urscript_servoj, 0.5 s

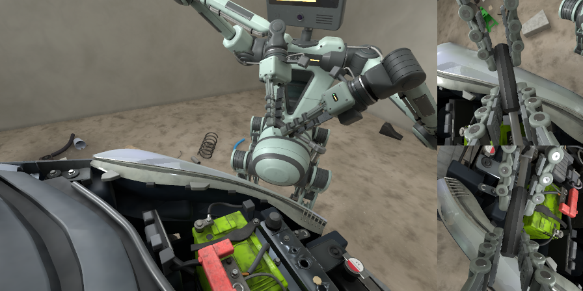R joints -42 147 65 130 -99 58 42, 499 -25 965, 61 20 -77, 71 -56 42, 18. L joints 70 32 -43 95 -76 94 -76, 538 24 965, -11 -68 -73, -71 56 -42, 19. Torso joints 282. Camera 1081 26 1265, -77 -28 -57, -35 94 1
servoj([-0.7374, 2.5632, 1.1280, 2.2725, -1.7224, 1.0175, 0.7408]) # right
rq_move(214) # right
servoj([1.2165, 0.5623, -0.7473, 1.6523, -1.3302, 1.6320, -1.3252]) # left
rq_move(214) # left
set_torso([0.282])

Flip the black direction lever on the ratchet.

servoj([-0.7369, 2.5631, 1.1280, 2.2727, -1.7229, 1.0187, 0.7424]) # right
rq_move(255) # right
rq_move(189) # left
